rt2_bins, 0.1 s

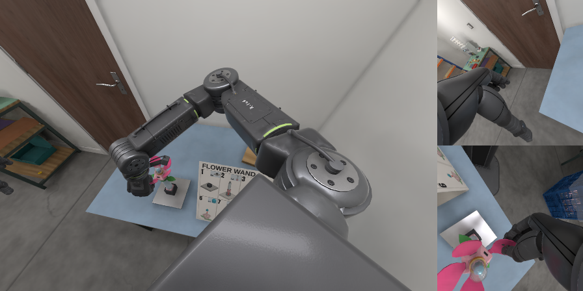R 437 -34 251, 53 -28 -80, -52 64 -56, 0, tips 13 35 104, 21 46 105, 6 46 105, -8 36 47, -18 35 42. L 575 198 425, 0 0 -100, -100 0 0, 81, tips 13 10 103, 18 -89 104, 3 -90 105, -11 -90 102, -24 -88 86. Base. Head -44 51. Camera 109 -52 742, 44 -44 -78, -70 -72 0

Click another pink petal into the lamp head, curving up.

0 129 126 127 129 127 126 255 128 128 128 128 128 128 128 128 128 128 128 128 128 128 128 128 128 128 128 128 128 0 128 128 128 128 128 128 128 128 128 128 128 128 128 128 128 128 128 128 128 128
